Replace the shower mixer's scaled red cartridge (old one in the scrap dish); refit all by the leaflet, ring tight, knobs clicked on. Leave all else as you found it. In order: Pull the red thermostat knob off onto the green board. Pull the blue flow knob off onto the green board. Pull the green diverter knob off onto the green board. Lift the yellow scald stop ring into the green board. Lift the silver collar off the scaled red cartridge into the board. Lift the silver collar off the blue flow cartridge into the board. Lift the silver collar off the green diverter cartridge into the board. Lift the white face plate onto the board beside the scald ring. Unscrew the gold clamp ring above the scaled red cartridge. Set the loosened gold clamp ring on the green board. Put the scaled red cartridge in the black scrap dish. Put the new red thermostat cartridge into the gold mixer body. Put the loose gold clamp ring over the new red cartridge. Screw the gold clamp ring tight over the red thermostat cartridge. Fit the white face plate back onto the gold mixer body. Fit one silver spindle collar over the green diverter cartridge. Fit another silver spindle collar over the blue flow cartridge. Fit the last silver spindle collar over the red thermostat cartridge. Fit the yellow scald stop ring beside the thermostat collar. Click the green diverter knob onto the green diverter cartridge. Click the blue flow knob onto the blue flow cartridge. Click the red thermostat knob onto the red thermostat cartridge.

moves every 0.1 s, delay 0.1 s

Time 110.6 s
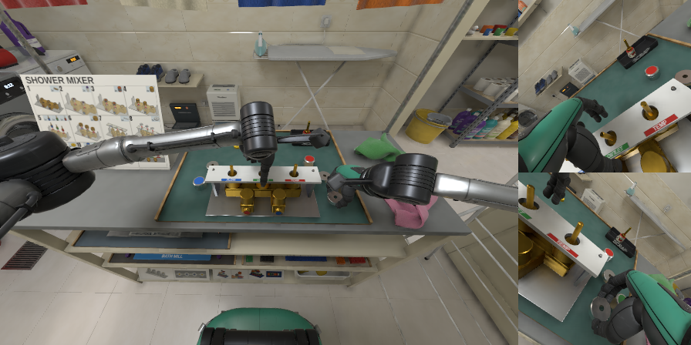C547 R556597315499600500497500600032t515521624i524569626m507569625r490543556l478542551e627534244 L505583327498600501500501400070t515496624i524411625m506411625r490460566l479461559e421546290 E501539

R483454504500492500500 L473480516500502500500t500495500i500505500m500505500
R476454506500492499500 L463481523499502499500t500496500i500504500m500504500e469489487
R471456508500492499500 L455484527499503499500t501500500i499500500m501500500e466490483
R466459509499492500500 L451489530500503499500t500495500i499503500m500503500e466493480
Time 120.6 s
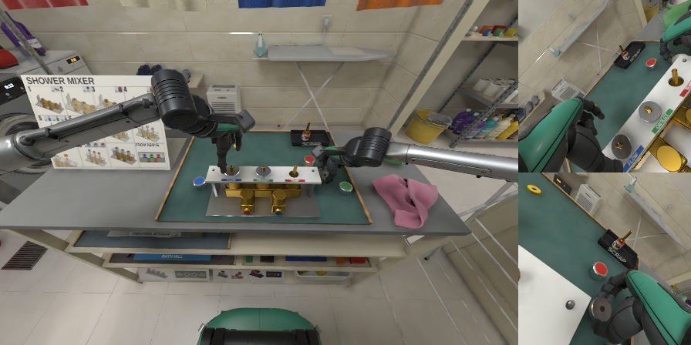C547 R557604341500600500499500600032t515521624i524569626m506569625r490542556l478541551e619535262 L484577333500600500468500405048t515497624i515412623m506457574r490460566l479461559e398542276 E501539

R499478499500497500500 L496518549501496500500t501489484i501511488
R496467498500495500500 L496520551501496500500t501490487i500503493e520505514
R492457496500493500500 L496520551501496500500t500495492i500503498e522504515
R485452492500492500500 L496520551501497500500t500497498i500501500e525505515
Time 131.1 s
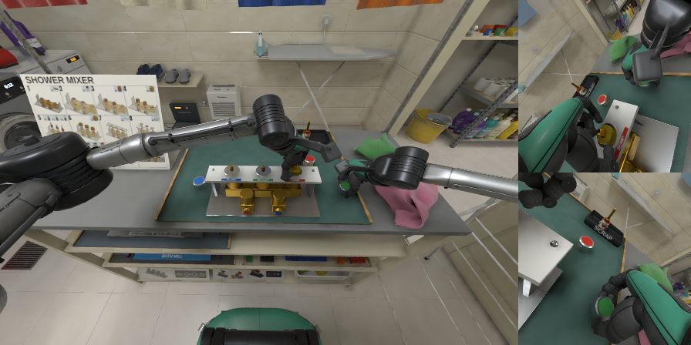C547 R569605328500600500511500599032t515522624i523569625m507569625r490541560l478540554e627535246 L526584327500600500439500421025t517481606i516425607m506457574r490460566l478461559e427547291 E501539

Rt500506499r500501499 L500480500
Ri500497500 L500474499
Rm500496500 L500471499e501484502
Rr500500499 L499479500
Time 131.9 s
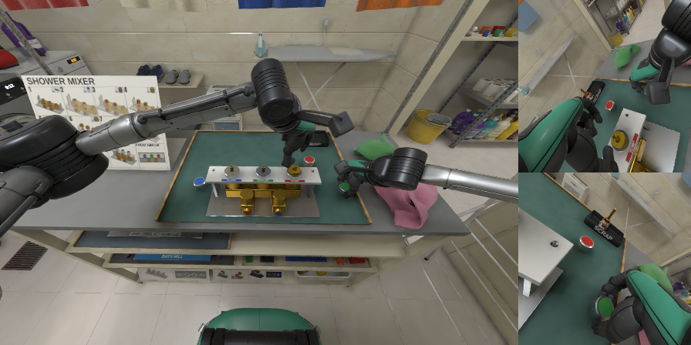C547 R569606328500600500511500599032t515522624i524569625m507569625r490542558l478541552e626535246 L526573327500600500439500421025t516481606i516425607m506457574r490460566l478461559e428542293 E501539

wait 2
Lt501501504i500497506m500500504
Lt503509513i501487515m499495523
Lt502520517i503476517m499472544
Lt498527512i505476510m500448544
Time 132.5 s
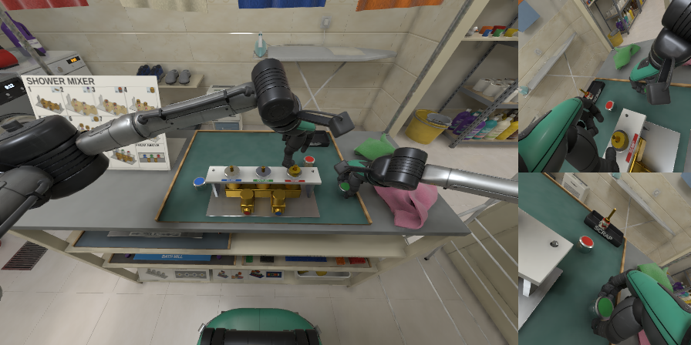C547 R569606328500600500511500599032t515522624i524569625m507569625r490542558l478541552e626535246 L526573327500600500439500421035t518486615i516416619m505456589r490460566l478461559e428542293 E501539

Lt498522505i506484502m501448527
Li505493499m501462508
Lt499505499m501482500
hold
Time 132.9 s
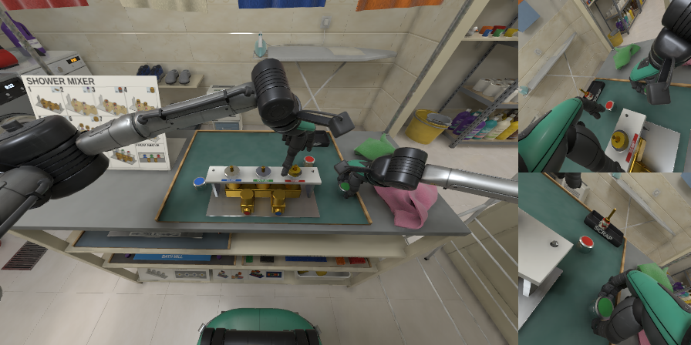C547 R569606328500600500511500599032t515522624i524569625m507569625r490542558l478541552e626535246 L526573327500600500439500421096t516511624i523395624m506402626r490460566l478461559e428542293 E501539

hold
R500498500t500510498i499496499m499495498 L488499500500498500500t499493501i500503501m500503500
R500496500t501521495i499491498m499490497l501500501 L475499502500495500500t500487501i500508501m500509500
R500492500t503532489i498485495m499485494l501500500 L460500503500492500500t500485501i500511501m500513500
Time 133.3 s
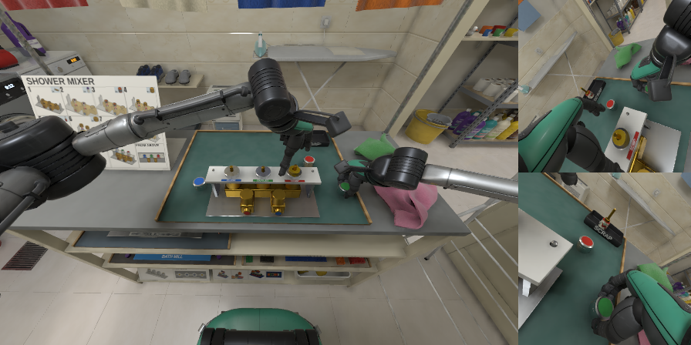C547 R569605328500600500511500599031t515522624i524569625m506568625r490542558l478541552e626535246 L523573327500600500441500420096t515508624i524396625m506396625r490460566l478461559e426542292 E501539

R499488500t503533489i498484495m500484494r500501499 L451501504500490500500t500488500i500512500m500513500
R498481500500498500500t503533488i498482494m500483493l500500499 L444502504500488500500t500488500i500511500m500513500
R496474499499495500500r500501498 L442504504499488500500t500493500i500511500m500512500e457499476
R490464499499492500500i498483495 L441506504499488501500t500493500i500502500m500502500
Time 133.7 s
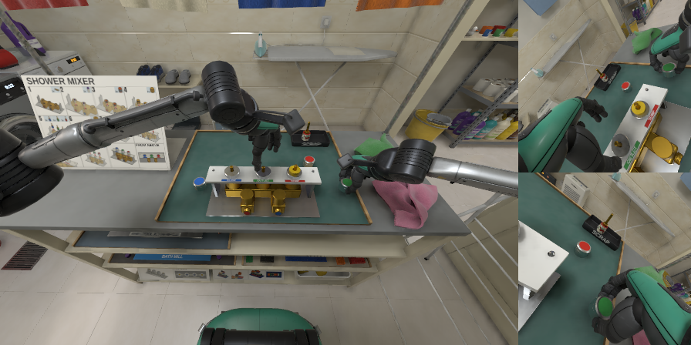C547 R569600328500600500510500600029t515524624i524568625m506568625r490543557l478541552e627534245 L504573329501600501453501412065t515492624i524411626m506413625r490460566l478461559e412543286 E501539

R482456500500490500500l500501499 L441508505499488501500t500483499i499506500m500505500r500500498l501500499
R470454500500489500500 L442510505500488500500t500498500i500503500m500502500r500500501l501500500
R461459499500488500500 L443514504500488500500t500494500i500505500m500506500r500501500
R452467499500488500500 L444519504500488501500t500507500m500501500r500500501
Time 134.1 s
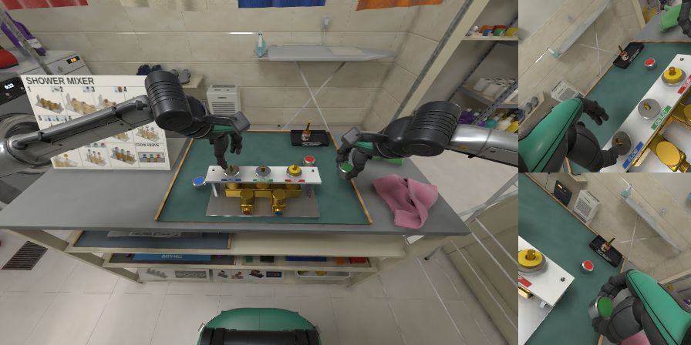C547 R562585328500600500498500600029t515524624i524568625m506568625r490543556l478542551e626531246 L483576331501600500466501406048t515480624i523417626m506418625r490460565l479461559e396543274 E501539

R448474500500488500500e484485533 L447524504499488501500
R445480500500488500500 L455531504499488501500
R444485499500488500500 L464535503500489500500e487502478
R443491499500488501500 L477534502500491500500e492503486
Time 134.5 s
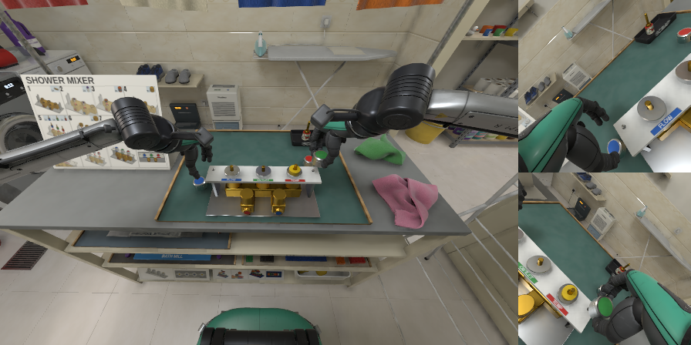C547 R539573328500600500479500598029t515524624i524568625m506568625r490543556l478542551e620525259 L460587332500600500485500401053t515487624i524419626m506419625r490460566l479461559e386544261 E501539

R443495499500488501500 L487527500500494500500
R444499499500489501500 L496517500500496501500
R448503499500489500500
R459506499500491500500 L501500500500500500500
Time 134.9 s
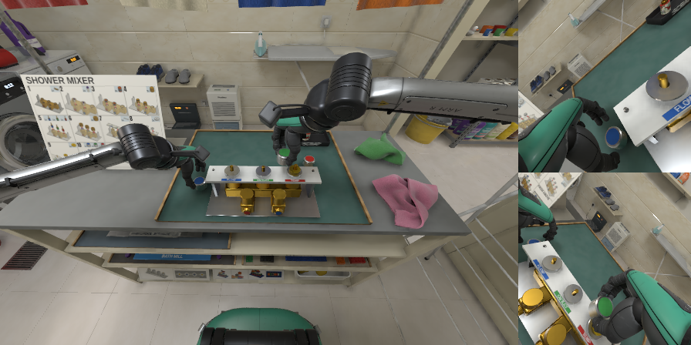C547 R516571327500600500464500593029t515524624i524568625m506568625r490543556l478542551e608522274 L455597333500600500493500400054t515487624i524419626m506419625r490460566l479461559e384545257 E501539

R471508499500493501500
R485506499
hold
R500500500
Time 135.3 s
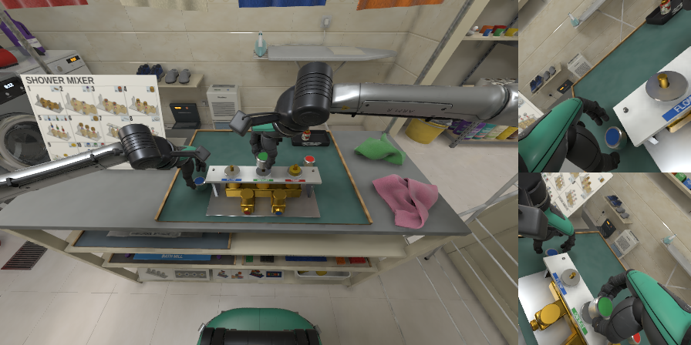C547 R506574327500600499456501590029t515524624i524568625m506568625r490543556l478542551e599523281 L455597333500600500492500400054t515487624i524419626m506419625r490460566l479461559e384546257 E501539

hold
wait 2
R499504499501500500500 L500508500
R499508498501500499500 L500516501t500497500i500503500m500503500
R499512498e499500501 L500521501t500495500i500505500m500505500
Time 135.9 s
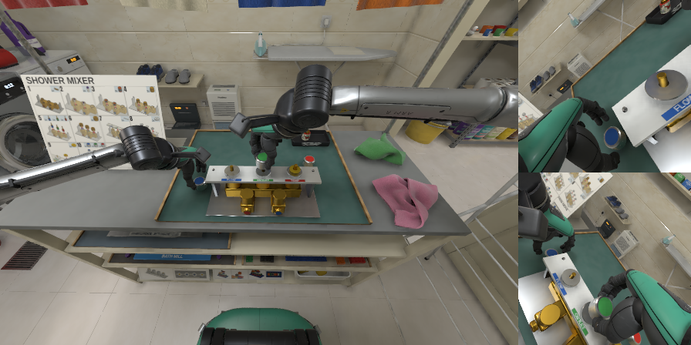C547 R506575327499600500456500590029t515524624i524568625m506568625r490543556l478542551e599523281 L455599333500600500492500400054t515487624i524419626m506419625r490460566l479461559e384546257 E501539

R500513499 L500519501t500495500i500505500
R500512500 L500512500501500500500t500496500i500506500m500505500
R500511500 Lt500496500i500506500m500505500
R500510499 Li500506500m500505500
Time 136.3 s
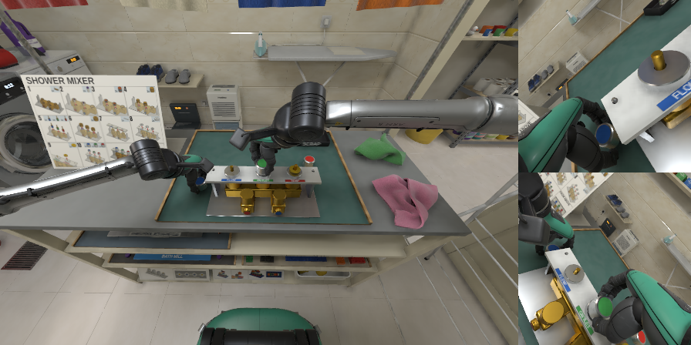C547 R505580327500600500456500590029t515524624i524568625m506568625r490543556l478542551e598524281 L455605333500600500492500400042t515482624i524426626m506425625r490460566l479461559e384548257 E501539

R500512499 Lt500496500i500506500m500505500
R500512499 Lt500496500i500506500m500505500
Li500506500m500505500
R500507499 Lt500501500i500501499m500505500
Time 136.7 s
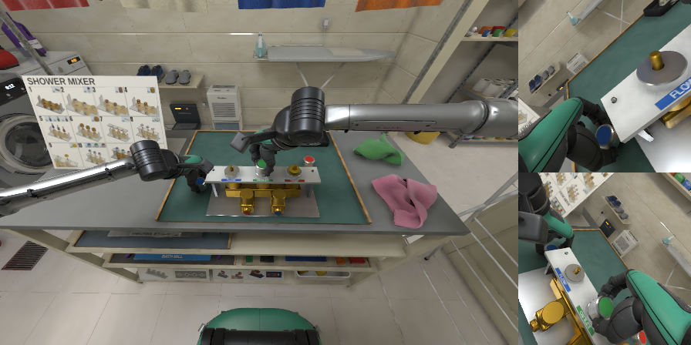C547 R505581328500600502456498590029t515524624i524568625m506568624r490543556l478542551e598525282 L455605334500600501492501400033t515479624i524432626m506431625r490460566l479461559e384548258 E501539

R500503499 Lt501488498i499507498m500504498r500500499l500500499
R500499499 Lt502475493i498512496m500509496r500500497l500500497
R500496499 Lt503469491i498514496m499511495
R500496499 Lt502469490i498515495m499512495r500500497
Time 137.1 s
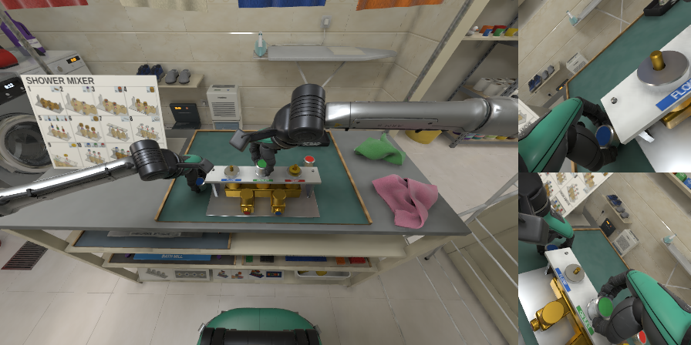C547 R505580327500600500456500590029t515524624i524568625m506568625r490543556l478542551e598525282 L455605333500600500492500400030t515477624i524434625m506432625r490460564l479461558e384548257 E501539

R500496499 Lr500500497l501499498
Li498516495m500513495l501499498
Lt503470490r500500497l501499498
Lr500500497l500500498
R500497499t501517496i499491498m500491497 Ll500500498
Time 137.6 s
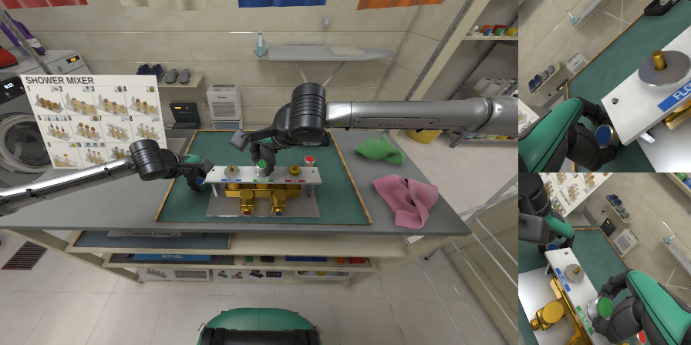C547 R505580327500600500456500590029t515524624i524568625m506568625r490543556l478542551e599524281 L455605333500600500492500400029t515477624i524434625m506432625r490460561l479460555e384548257 E501539

R500499500t500501500i500499500m500499500
R500500499t500499500i500501500m500501500 Lr500499498l500499498
R500500499t500499500i500502500m500502500 L500497500
Rt500499500i500502500m500502500 L500495500
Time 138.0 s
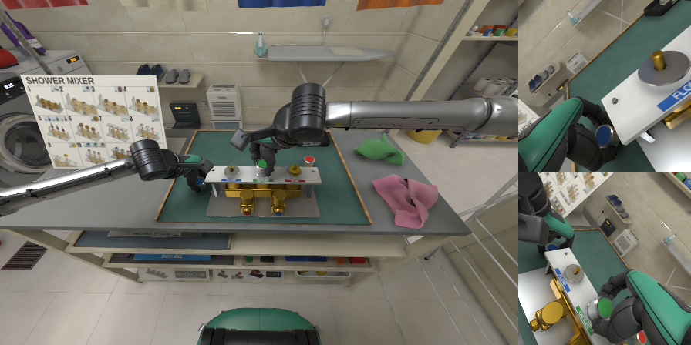C547 R505580327500600501456500590032t515522625i524569626m506569625r490543556l478542551e598525282 L455605333500600500492500400029t515477624i524434625m506432625r490460558l479459552e384548257 E501539

Rt500498500i500502500m500502500 L500491500r500499499
R500498500t500492500i500508500m500509500r500498503l501498502 L501486499
R500495500t500491500i499510500m500511500r500497504l500499503 L501480499500502500500
R500489500r500498506l501498506 L503471499500504500500r499498499
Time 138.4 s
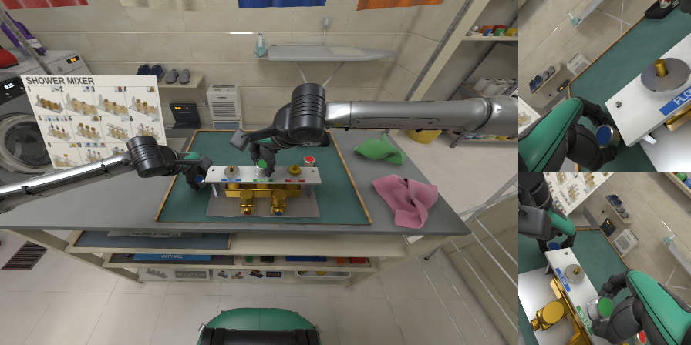C547 R505580327500600500456500590039t515519624i524573626m506573625r490542557l478542551e598525282 L455602333500600500492500400029t515477624i524434625m506432625r490459557l478459551e384547257 E501539

R500483499t500497500m500504500l500499504 L505461500500506500500
R506482503500501500500r500500502 L511454498500507500500
R515488510500503500500r500500502l500500502 L518451496500508500500t504468489m500514495e505486512
R526496519500505500500r500500502 L528455493500508500500e509488518
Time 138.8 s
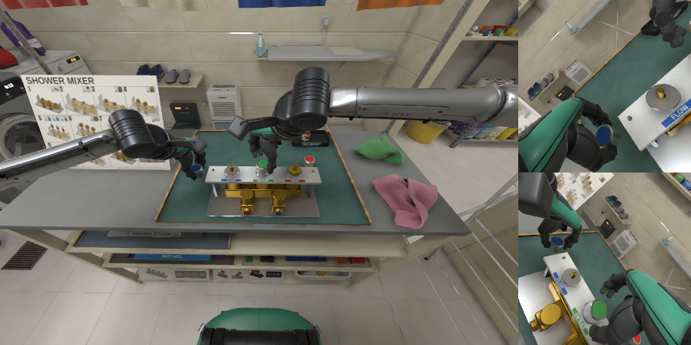C547 R506574327500600500457500590054t515512624i523581626m506582625r490540562l478540556e599522281 L458588333500600501485501401029t515477624i524434625m506432625r490457556l478459551e384544258 E501539

R534503526500508500500 L537462492499508501500e514491525
R539508529500509500500r500500502l500500501 L542474490499508500500e520495528
R541511530500509500500r500500502 L544486490500507500500
R541513530500509500500l500500501 L539498490500506500500
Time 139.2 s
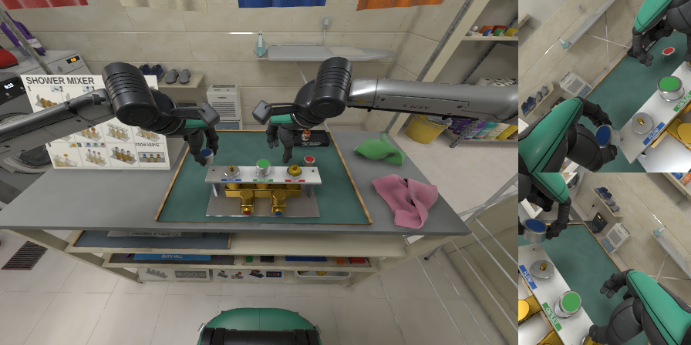C547 R516574335500600500464500593054t515512624i523581626m506582625r490540564l478540558e604523277 L469573330500600500475500403029t515476624i524434625m506432625r490457556l478459551e389540267 E501539

R540516530500510500500 L530507492500505500500
R538519529500510500500 L517509496500504500500
R537523528501509500500l501499501 L507506498
R533526525501509500500
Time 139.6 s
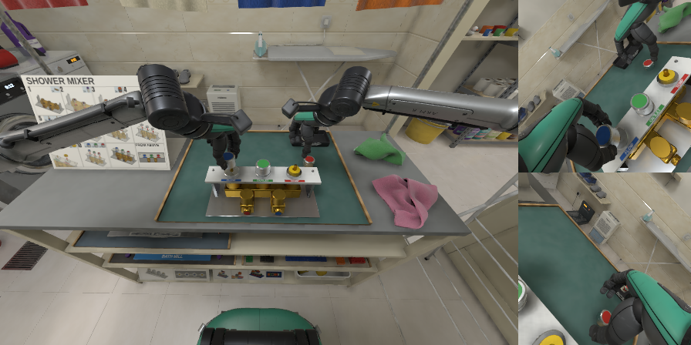C547 R534581349500600500478500598054t515512624i523581626m506582625r490540566l478540559e608527274 L483574326499600500467500406029t515476624i524434625m506432625r490457556l478459551e396542274 E501539

R529529521501509500500
R520529515500507500500
R512527508500505500500
R505518504501504500500e498503502
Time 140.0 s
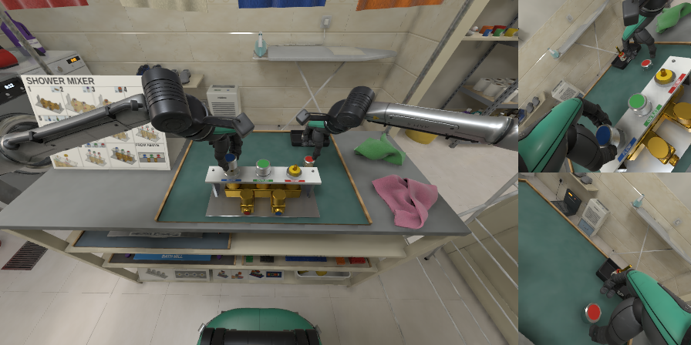C547 R546592357500600500489500599054t515512624i523581626m506582625r490540566l479539560e609532273 L484574326500600500466500406029t515476624i524434625m506432625r490457556l478459551e396542274 E501539

R501508501
R500501500
hold
hold
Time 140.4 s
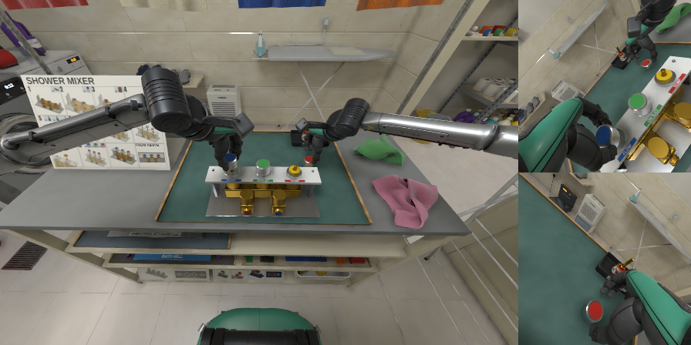C547 R548597359500600501493499600054t515512624i523581626m506582625r490540566l479539560e609533274 L484574326500600500466500406029t515476624i524434625m506432625r490457556l478459551e396542274 E501539

R500508500 L501503501
R500516499499500500500t500503500i500497500m500497500 L502508502499500499500
R499521499t500505500i500495500m500495500 L501512501
R500519500t500505500m500495500 L500512500
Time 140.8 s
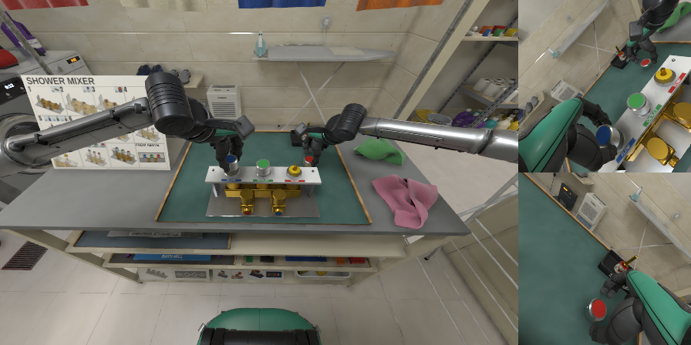C547 R548601358500600500493500600051t515513625i523580626m506580625r490540566l479539560e608534274 L484576327500600500466500406029t515476624i524434625m506432625r490457556l478459551e396543274 E501539

R500512500t500505500i500495500m500495500 L500511499
Rt500504500i500495500m500495500 L500510499
Rt500504500i500494500m500495500 L500509499
Rt500504500i500494500m500495500 L500511499
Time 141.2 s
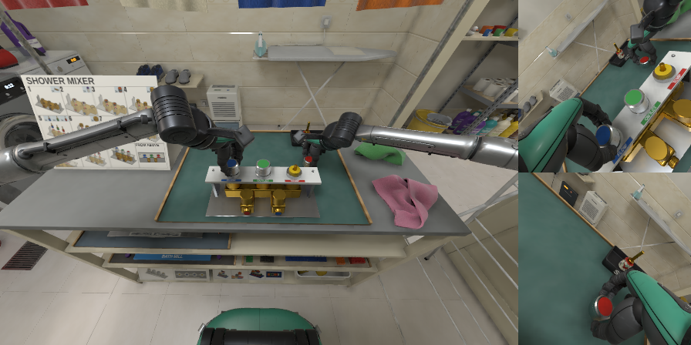C547 R548605358500600500493500600039t515519625i523573626m506574625r490540566l479539560e608536275 L484580327501600500466500406029t515476624i524434625m506432625r490457556l478459551e396544274 E501539

Rt500504500i500494500m500495500 L500511499
Rt500505500i500497500m500495500
Rt500500499i500500499m500495500 L500506499
Rt500508499i500495499m500497499 L500502499
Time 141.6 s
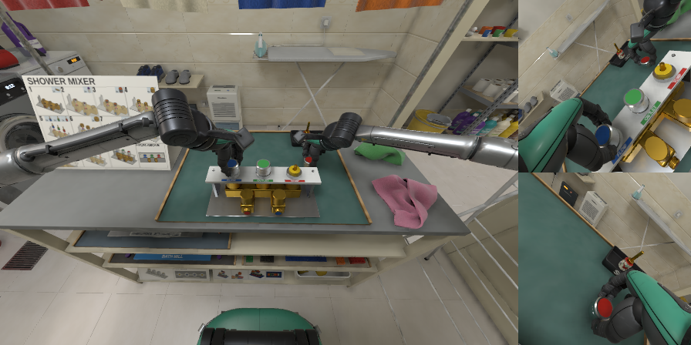C547 R548605359500600500493500600033t515521625i524569626m506569626r490540566l479539560e608536275 L484580328501600501467501406028t515476624i524434625m506432625r490457556l478459551e396545274 E501539

Rt501521494i499489497m500492496r500500497l500500498 L500498499
Rt502527493i498486497m500490496l500500497 L500495499
Ri498488497l501500497 L500495499
Ri498488497m499489496r500500497l501500497
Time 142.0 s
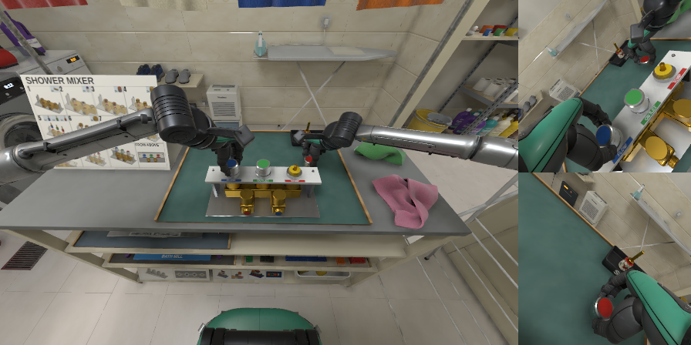C547 R548605358500600500493500600030t515523624i524567625m506568625r490540564l479539558e608536274 L484579327500600499467499406029t515476624i524433625m506432625r490457556l478459551e396544273 E501539

hold
Rt503526492i498487496r500500497l500500498
Rm500488495r500500497l500500498
R500499499t503527492i498486496l500500498 L500497499t501484496i499509498m500508497
R500497499t503528491m500487495r499501497l500501498 L500498499t500499500i500501500m500501500
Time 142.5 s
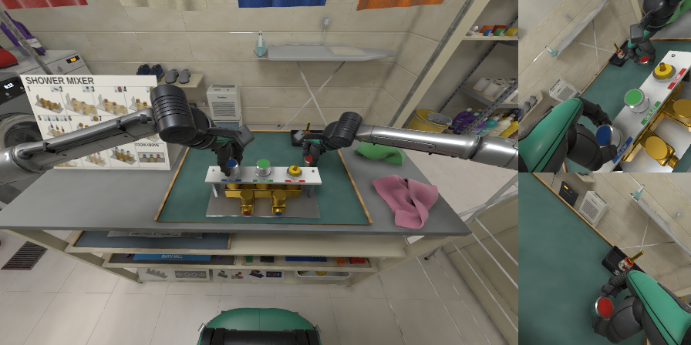C547 R548605358500600500493500600029t515523624i524567625m506568625r491540560l479539555e608536274 L484579327500600500466500406029t515476624i524433625m506432625r490457556l478459551e396544273 E501539

R499494499i498485496l500501498 L500499499t500501500i500499500m500499500
R499491499t503529490 Lt500501500i500498500m500498500
R498487497500499499500i498484495r500501499l500501499 Lt500501500i500498500m500498500
R496482493500498499500t503529490m500486495 Lt500502500i500498500m500498500
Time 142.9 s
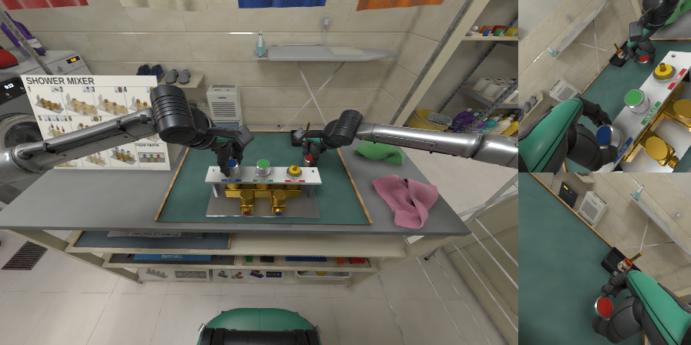C547 R547604358500600500493500600029t515523624i524567626m506568625r490541557l479540552e608535275 L484579327501600500466500406033t515478624i525431626m507430626r490457556l478459551e396545273 E501539

R491476486500496500500r500501499l500501499 L500499500t500507500i499492500m500492500r500502504l500501502
R487470478500495500500 L500496500t500510500i499489500m500490500r500501503l500502505
R483464472500495500500 L500490500t500508500r500502507e500493502
R480461469500494500500t504533488i497482494m499484493r500502499 L500483499t500504500
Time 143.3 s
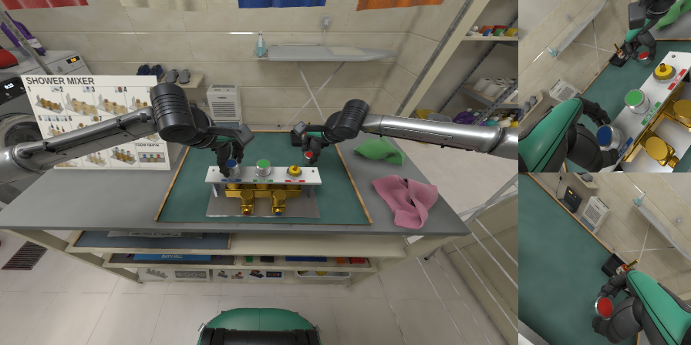C547 R544595353500600500488500599029t515524624i524567626m507568625r490542556l478541551e610532272 L484579327501600500466500406046t515484625i524424626m507422626r490458559l478460553e396544274 E501539

R478462467499493500500 L496479498500498500500r500500504l501500502
R477463466499493500500 L490477494500496500500t500506500i500494500m500494500r500500502l501500502
R477466465499494500500e502485496 L480476490500494500500t500508500i500492500m500492500r500500502
R478470465499494500500e500484497 L472474486500493500500l500500502
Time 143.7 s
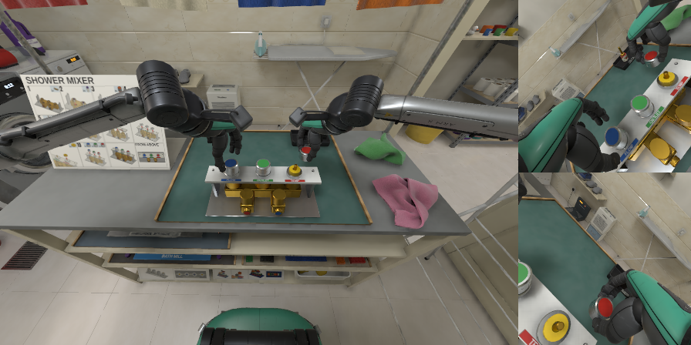C547 R536579340500600500480500598029t515524624i523567626m506568625r490543556l478541551e612527269 L483571326501600500469500405056t515489625i524418626m507418626r490459564l479461557e395540273 E501539

R480480469499495500500 L465472483500492501500r500500502
R484493476499496500500 L462472481500491501500t500501500
R490502484499497500500 L462475480499491500500
L464478482499491500500
